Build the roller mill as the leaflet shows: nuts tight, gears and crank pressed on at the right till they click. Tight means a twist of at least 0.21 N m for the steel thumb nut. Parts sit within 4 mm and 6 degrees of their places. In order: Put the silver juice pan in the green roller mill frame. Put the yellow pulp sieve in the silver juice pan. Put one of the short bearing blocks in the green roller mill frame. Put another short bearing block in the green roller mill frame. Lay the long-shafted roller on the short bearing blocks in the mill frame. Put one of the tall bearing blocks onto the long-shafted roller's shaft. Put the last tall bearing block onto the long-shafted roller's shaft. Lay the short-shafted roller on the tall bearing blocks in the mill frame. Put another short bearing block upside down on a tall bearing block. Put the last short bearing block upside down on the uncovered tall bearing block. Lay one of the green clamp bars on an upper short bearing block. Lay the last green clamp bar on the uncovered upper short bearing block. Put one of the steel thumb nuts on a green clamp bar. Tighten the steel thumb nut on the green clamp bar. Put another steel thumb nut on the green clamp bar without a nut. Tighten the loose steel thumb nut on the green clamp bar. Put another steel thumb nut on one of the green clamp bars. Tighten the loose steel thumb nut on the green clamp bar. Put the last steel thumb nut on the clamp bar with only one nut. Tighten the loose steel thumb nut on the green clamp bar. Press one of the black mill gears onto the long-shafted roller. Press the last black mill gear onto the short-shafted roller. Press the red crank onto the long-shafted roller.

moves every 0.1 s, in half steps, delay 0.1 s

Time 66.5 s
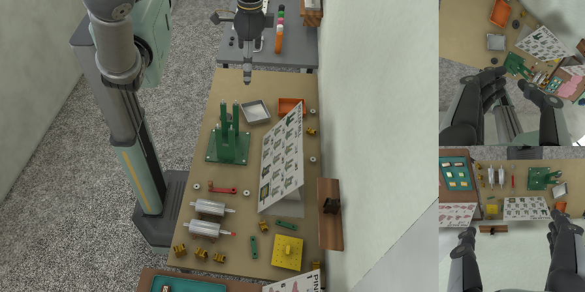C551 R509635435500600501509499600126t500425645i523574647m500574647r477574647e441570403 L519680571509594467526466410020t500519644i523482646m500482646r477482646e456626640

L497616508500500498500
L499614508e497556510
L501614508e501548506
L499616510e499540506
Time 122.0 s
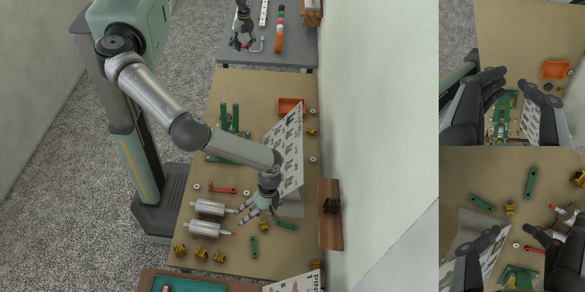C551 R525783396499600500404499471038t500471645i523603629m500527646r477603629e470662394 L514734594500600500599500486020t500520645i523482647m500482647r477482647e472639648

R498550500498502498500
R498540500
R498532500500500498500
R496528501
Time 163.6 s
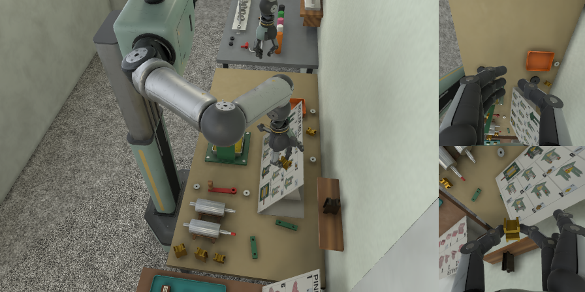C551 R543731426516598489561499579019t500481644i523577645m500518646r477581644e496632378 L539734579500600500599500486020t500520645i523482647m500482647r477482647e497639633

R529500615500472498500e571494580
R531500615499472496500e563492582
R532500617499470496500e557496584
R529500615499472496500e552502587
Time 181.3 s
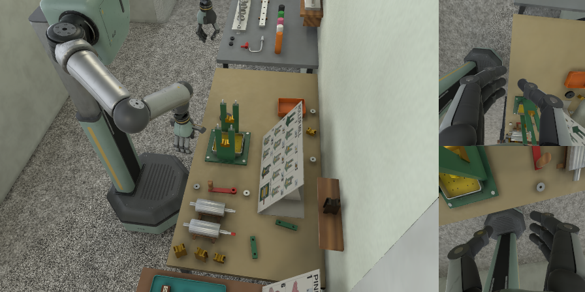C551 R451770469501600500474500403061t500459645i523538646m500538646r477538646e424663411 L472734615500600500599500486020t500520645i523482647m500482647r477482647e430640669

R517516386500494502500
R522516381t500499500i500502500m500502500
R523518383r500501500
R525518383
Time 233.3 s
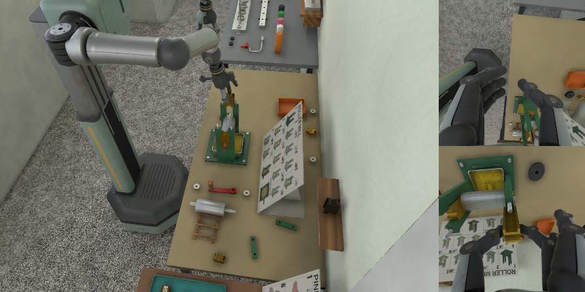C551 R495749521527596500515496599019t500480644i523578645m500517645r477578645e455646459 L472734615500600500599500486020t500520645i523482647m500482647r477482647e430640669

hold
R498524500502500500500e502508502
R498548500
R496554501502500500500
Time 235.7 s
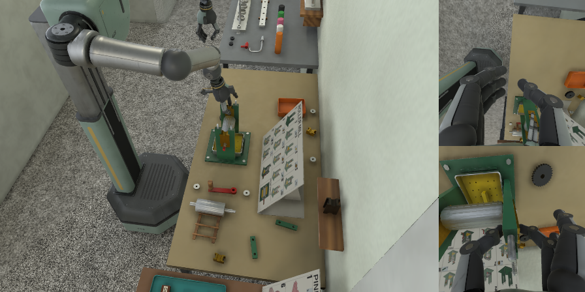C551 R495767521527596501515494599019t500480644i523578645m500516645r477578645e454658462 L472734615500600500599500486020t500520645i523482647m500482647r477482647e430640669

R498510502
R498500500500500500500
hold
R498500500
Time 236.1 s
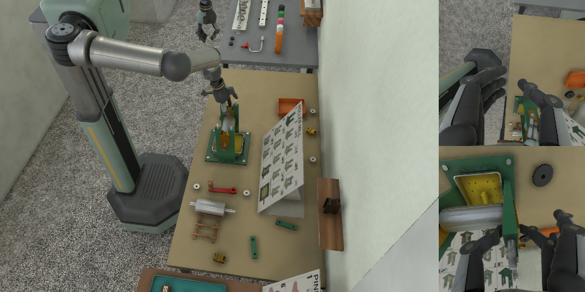C551 R495768521527596501515495599019t500480644i523578645m500516645r477578645e454659462 L472734615500600500599500486020t500520645i523482647m500482647r477482647e430640669

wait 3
Rt500520492m500471485
R498502502502500500500t500510497m500485494
Rt500499500m500499500
Rm500501500
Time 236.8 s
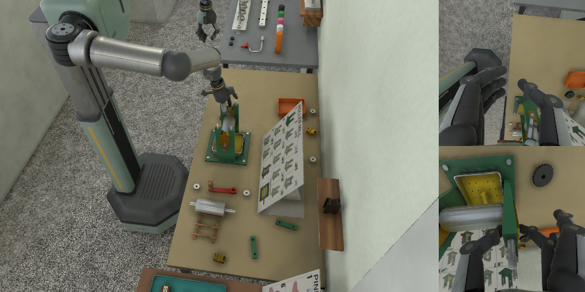C551 R495768521527596501515494599020t500479645i523578645m500516645r477578645e454659462 L472734615500600500599500486020t500520645i523482647m500482647r477482647e430640669

hold
Rt500500499m500501500
Rm500502500
Rt500496500i500503499m500506500r500503499
Rt500495500i500513493m500507500r500514492
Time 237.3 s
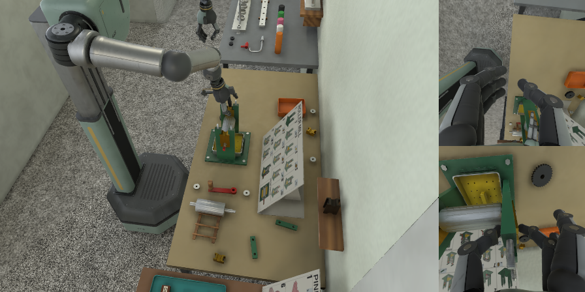C551 R495768521527596502515494599025t500476644i523578645m500519646r477578645e454659462 L472734615500600500599500486020t500520645i523482647m500482647r477482647e430640669

Ri500517491m500506501r500514492
Ri500516490r500513492
Rt500500501i500512491r500513491
Ri500507494r500510492
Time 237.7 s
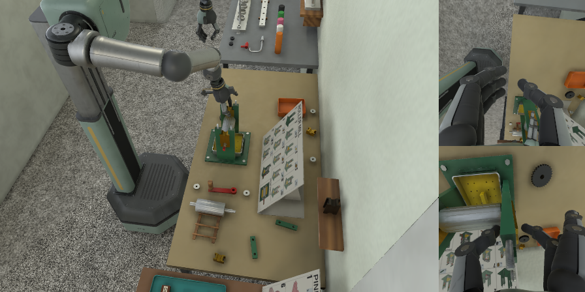C551 R495768522527596502515494599036t500472644i523596635m500525646r477593637e454659462 L472734615500600500599500486020t500520645i523482647m500482647r477482647e430640669

Rt500501500i500507493m500501500r500507494
Ri500507494
Ri500504496r500502498
R498486498i500504496
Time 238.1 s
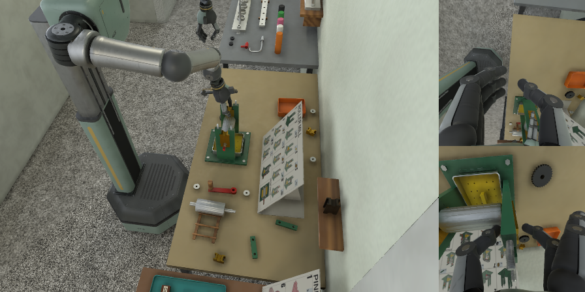C551 R495768521527596502515494599036t500473645i523600631m500526647r477602630e454659462 L472734615500600500599500486020t500520645i523482647m500482647r477482647e430640669

R498462498i500501499
R498446498i500501499
R496444499
R498448500
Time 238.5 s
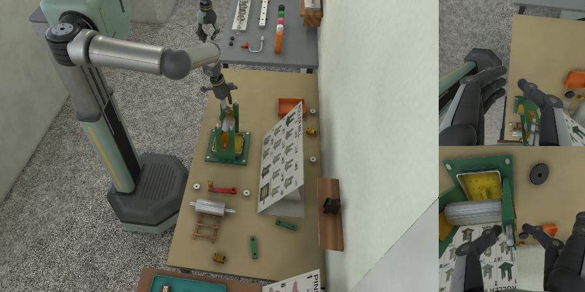C551 R495759521528596502515494599036t500473645i523602629m500526647r477602629e454653459 L472734615500600500599500486020t500520645i523482647m500482647r477482647e430640669

R498456500
R498466498e502470498
R498472498e500474500
R498478500
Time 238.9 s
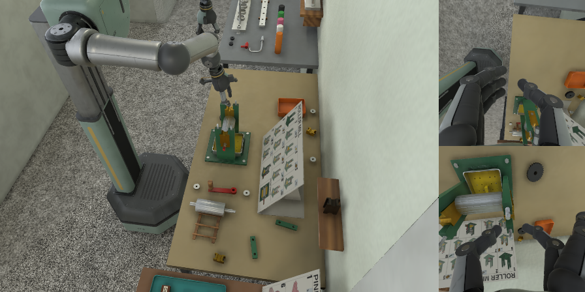C551 R495750521528596502515494599036t500473645i523602629m500526647r477602629e454647458 L472734615500600500599500486020t500520645i523482647m500482647r477482647e430640669

R498484498
R498492498
hold
hold
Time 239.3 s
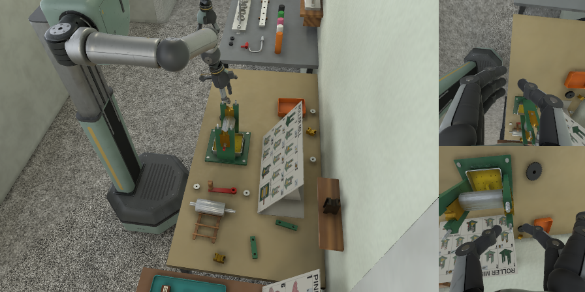C551 R495747521527596502515494599036t500473645i523602629m500526647r477602629e454646458 L472734615500600500599500486020t500520645i523482647m500482647r477482647e430640669

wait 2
Rt500499500
Rt500491503i500496504m500508502r500496504
Rt500475505i500486510m500523504r500487510
Rt500464503i500477515m500539502r500477515
Rt500461498i500478513m500539498r500476514
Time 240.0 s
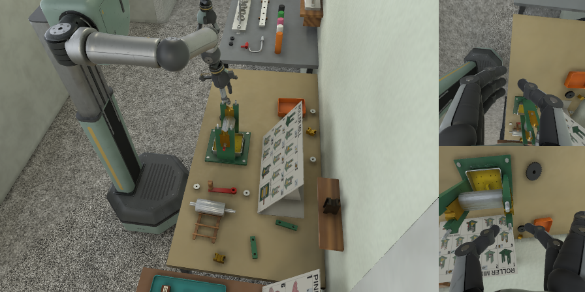C551 R495747521527596502515494599063t500459649i523594636m500540650r477595636e454646458 L472734615500600500599500486020t500520645i523482647m500482647r477482647e430640669

Rt500473496i500484508r500483508
Rt500484496
R498500498t500490497
Rt500495498m500502499
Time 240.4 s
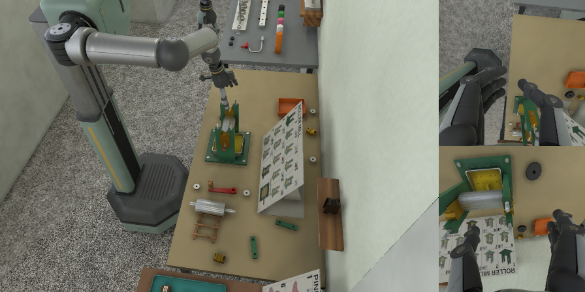C551 R495747521527596502515494599126t500428646i523575646m500573647r477574646e454646458 L472734615500600500599500486020t500520645i523482647m500482647r477482647e430640669

R497496494500496500500t500500499i500497500m500499499r500497500
R493482479496482503500t500505499i500494500m500495499r500494500
R490466459490468503500t500508500i500491500m500492500r500491500
R488448437486450504500t500510500i500490500m500491500r500490500
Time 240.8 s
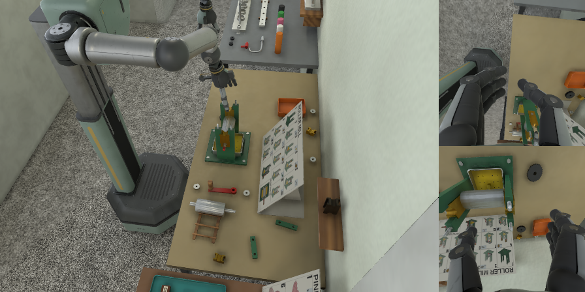C551 R494744519526596502505496600123t500429645i523570646m500569647r477569647e453642454 L472734615500600499599500486020t500520645i523482647m500482647r477482647e430640669

R484438423483438505500t500510500i500489500m500490500r500490500
R480436410483430505500t500508500i500489500m500489500r500490500
R479444402483426507500t500506500i500489500m500489500r500489500e454436426
R478468394483424507500t500506499i500489500m500489500r500489500e451452429
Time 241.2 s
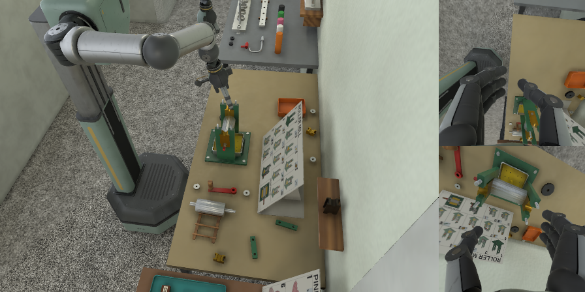C551 R491731501522597502458508590100t500439646i523556647m500557647r477556647e445628438 L472734615500600499599500486020t500520645i523482647m500482647r477482647e430640669

R477496390483424507500t500506499i500489500m500489500r500489500e451474431
R477524388485424508500t500507499i500489500m500489500r500490500e454494434
R478544394485424508500t500508500i500495500m500495500r500495500e458522434
R479560400487424506500t500509500i500496500m500496500r500496500e462546439
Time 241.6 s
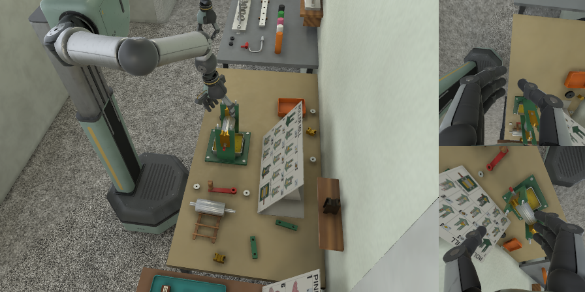C551 R486732478516599502415513552080t500446645i523544646m500544647r477544647e435627423 L472734615500600499599500486020t500520645i523482647m500482647r477482647e430640669

R479570404487422506500t500510500e466554447
R480574408489422506500t500502500i500497500m500497500r500497500e464560451
R480576410491422505500t500509500i500493500m500492500r500493500e463558455
R480576410491422505500t500501500i500499500m500499500r500499500e466552465
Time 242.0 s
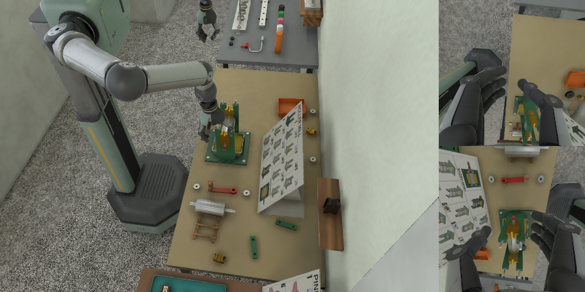C551 R482747457511599501401511495070t500453645i523541647m500541647r477541647e427639412 L472734615500600499599500486020t500520645i523482647m500482647r477482647e430640669

R481574412491422505500t500503500i500501500r500501500e471550472
R481574412493422507500t500501500e474546478 Le502496500
R481574412495420507500e477548483
R481574416495424505500e482548489
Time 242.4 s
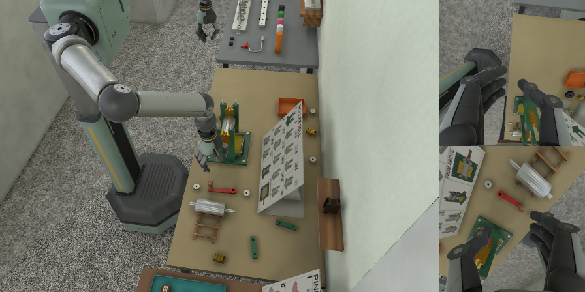C551 R478763437505600501420505441066t500457645i523540647m500540647r477540647e421650407 L472734615500600500599500486020t500520645i523482647m500482647r477482647e430640669

R482572422497430505500e489540496
R484562436497438505500e498530502
R488554449499448504500e507520509
R492544463498460502500e510514511
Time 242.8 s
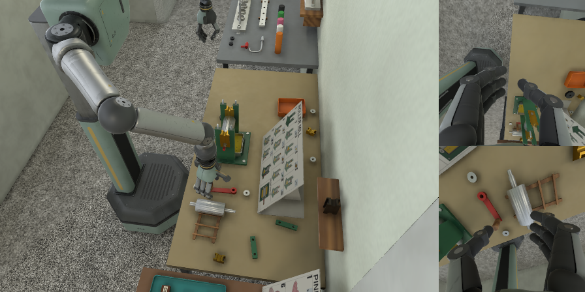C551 R475778422501600500458501409066t500457645i523540646m500540647r477540647e421657407 L472734615500600500599500486020t500520645i523482647m500482647r477482647e430640669

R492540473498470500500
R496534486500482500500
R497528494500492500500
R498524498
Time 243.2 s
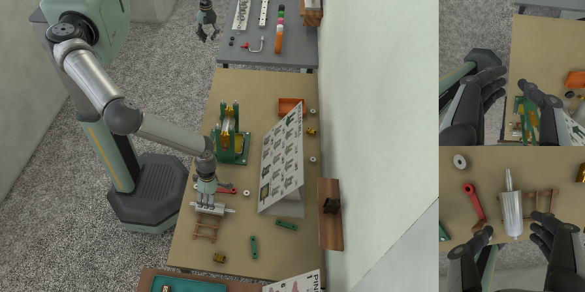C551 R474786417500600500477500403066t500457645i523540646m500540647r477540647e423661410 L472734615500600500599500486020t500520645i523482647m500482647r477482647e430640669

R498520500
R498516500500500500500
R498514500
hold
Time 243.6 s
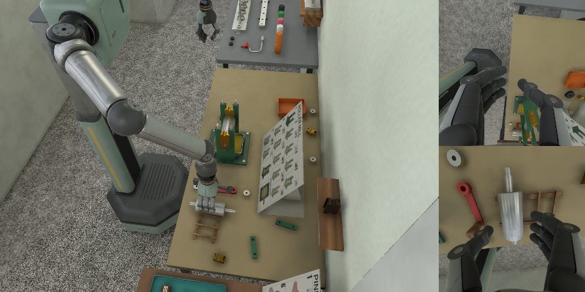C551 R474790416500600500477500403066t500457645i523540646m500540647r477540647e424663411 L472734615500600500599500486020t500520645i523482647m500482647r477482647e430640669

hold
hold
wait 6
R500502500
hold
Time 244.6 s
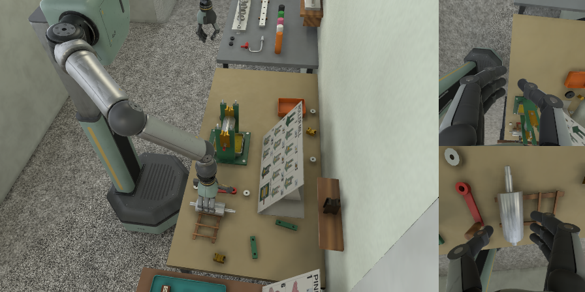C551 R474790416500600500477500403066t500457645i523540646m500540647r477540647e424664411 L472734615500600500599500486020t500520645i523482647m500482647r477482647e430640669

R498502502
hold
hold
R498504500
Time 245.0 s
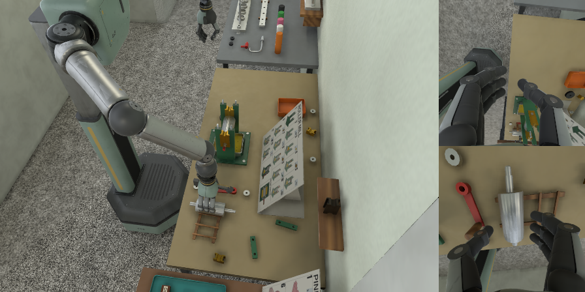C551 R474791417500600500477500403066t500457645i523540646m500540647r477540647e424664411 L472734615500600500599500486020t500520645i523482647m500482647r477482647e430640669

R496516499
R494530499500498500500
R494538501
R496538501
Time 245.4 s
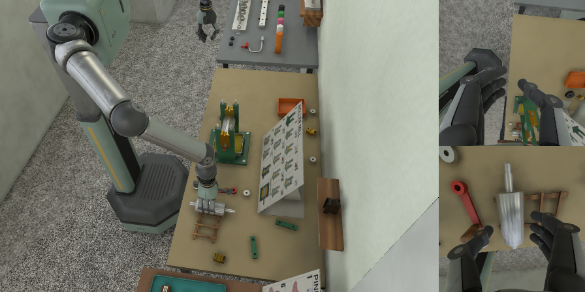C551 R473796417499600500478500402066t500457645i523540646m500540647r477540647e425667413 L472734615500600500599500486020t500520645i523482647m500482647r477482647e430640669

R498536500
R500538500
R498536500
R498534502
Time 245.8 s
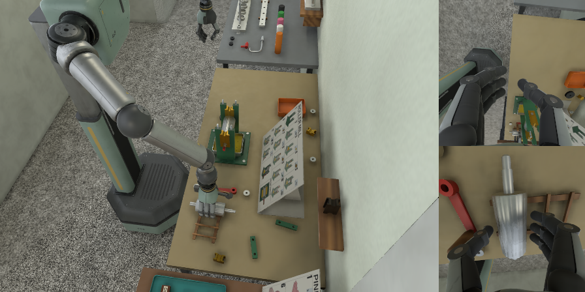C551 R473804417499600500478500402066t500457645i523540646m500540647r477540647e426673417 L472734615500600500599500486020t500520645i523482647m500482647r477482647e430640669

R498522500
hold
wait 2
Rt500503500i500496500m500497500r500497500
Rt500507500i500493500m500493500r500493500
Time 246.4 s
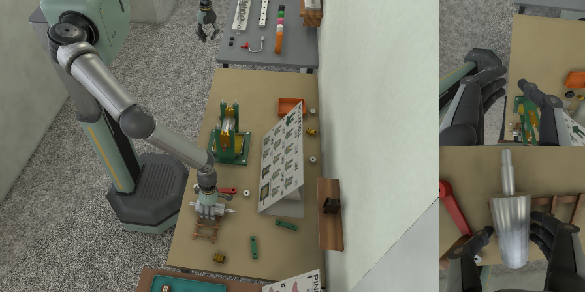C551 R473806417499600500478500403065t500457645i523540647m500540647r477540647e427676418 L472734615500600500599500486020t500520645i523482647m500482647r477482647e430640669

Rt500510500i500490500m500490500r500490500
Rt500512500i500490500m500489500r500489500
Rt500506499i500497500m500497500r500497500
Rt500514496i500493498m500494498r500494498
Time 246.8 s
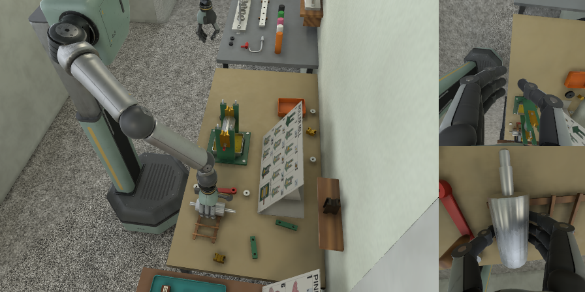C551 R473806416500600500478500403050t500465645i523533647m500533647r477533647e427676418 L472734615500600500599500486020t500520645i523482647m500482647r477482647e430640669

Rt500525492i500488497m500488497r500488497
Rt500527490i500485496m500486496r500486496
Rt500529490i500482496m500482496r500482496
hold
hold
Ri500482496
hold
R500496500
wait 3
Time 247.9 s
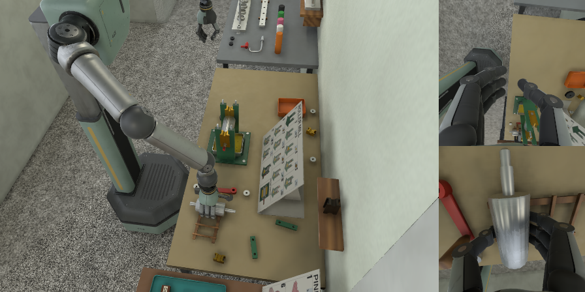C551 R473807417499600500478500403047t500468644i523532646m500532646r477532646e427676418 L472734615500600500599500486020t500520645i523482647m500482647r477482647e430640669

R498470502
R499442506500504500500
R497418523500516498500
R491402548499530496500
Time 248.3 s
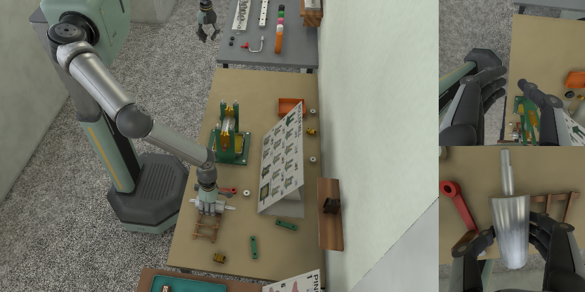C551 R473797419500600500473500404047t500468644i523532646m500532646r477532646e424668413 L472734615500600500599500486020t500520645i523482647m500482647r477482647e430640669

R490398570501538494500e463458457
R490404580501542496500
R491408586501544496500
R493410588501544496500
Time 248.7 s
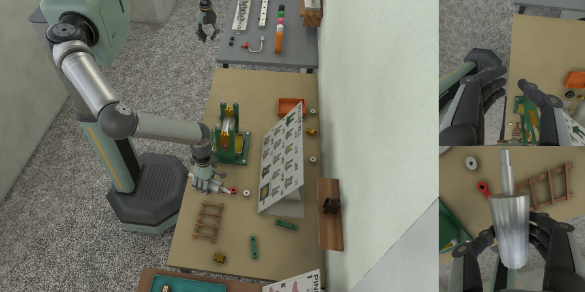C551 R472776435504600500445502417047t500468644i523532646m500532646r477532646e418660406 L472734615500600500599500486020t500520645i523482647m500482647r477482647e430640669

R489414589503544495500
R487414591503544495500
R489414589503542495500e527468516
R492414592503544495500e538460525
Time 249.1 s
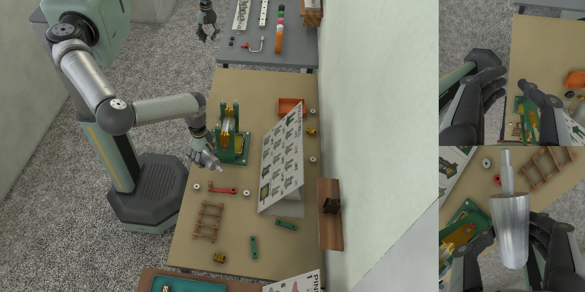C551 R470757454508600500421506439047t500468644i523532646m500532646r477532646e420654406 L472734615500600500599500486020t500520645i523482647m500482647r477482647e430640669

R496416594503544495500e543464530
R501420597503544495500e553462541
R513428599505544495500e564440561
R527438599505544495500e570438576
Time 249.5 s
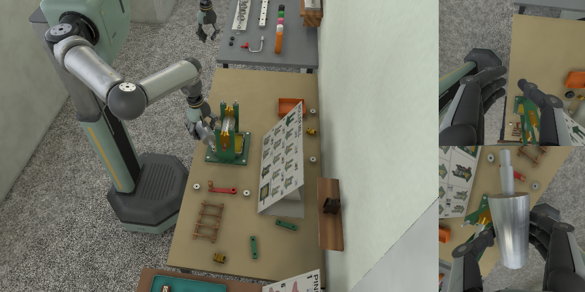C551 R471741475512599499406511468047t500468644i523532646m500532646r477532646e431644416 L472734615500600500599500486020t500520645i523482647m500482647r477482647e430640669

R547456596505542495500e570450590
R562476590505540495500e562470588
R566492575505536495500e550492579
R557506558505532495500e538510567
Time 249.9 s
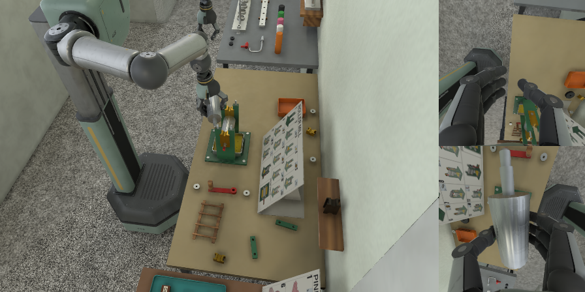C551 R483735495514599499401514498047t500468644i523532646m500532646r477532646e445638434 L472734615500600500599500486020t500520645i523482647m500482647r477482647e430640669

R545512542503524495500e528516552
R533514531503518495500e520514541
R521516521503512495500
R512522510502508498500
